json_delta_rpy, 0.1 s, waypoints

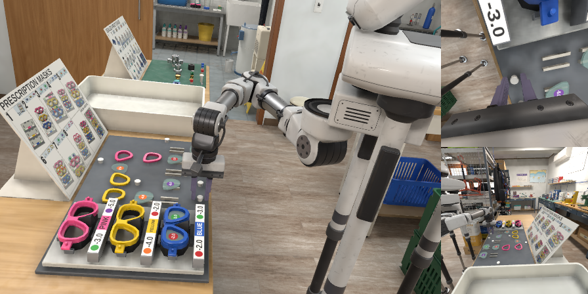R 520 111 29, 0 0 -100, 93 36 0, 26. Base. Camera 252 901 619, 25 -85 -46, -94 -33 11

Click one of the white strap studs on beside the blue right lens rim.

{"arm": {"position": {"x": -0.1, "y": -0.4, "z": -0.1}, "rotation": {"roll": 0.0, "pitch": -0.5, "yaw": -0.5}, "grip": 0.08}, "base": {"forward": 0.2, "left": -0.2, "turn_left": 0.0}}
